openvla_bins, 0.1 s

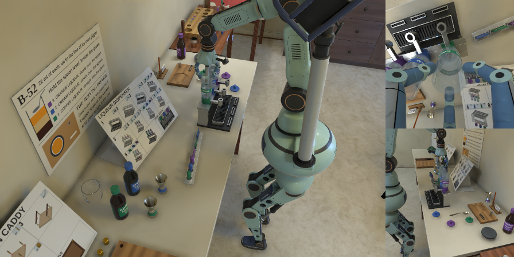R 65 -234 1477, 0 73 68, -88 32 -35, 49, tips 0 -33 146, 28 16 146, -28 16 146. Base. Camera 1094, 0 -73 -68

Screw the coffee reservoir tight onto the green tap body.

128 128 128 128 158 157 61 128 128 128 128 128 128 128 128 128 128 128 128
